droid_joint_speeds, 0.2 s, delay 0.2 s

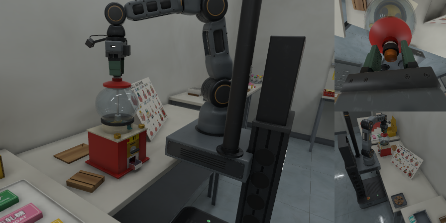R joints -43 6 99 0 76 -169, 353 275 369, -1 -1 -100, 53 -85 0, 44. Torso joints 475. Base. Camera -221 855 464, 50 -82 -29, -85 -53 5

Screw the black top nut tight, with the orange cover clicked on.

[0.00, 0.00, 0.02, 0.00, -0.03, 0.00, 0.53, 0.000, 0.000, 0.000, 0.00]
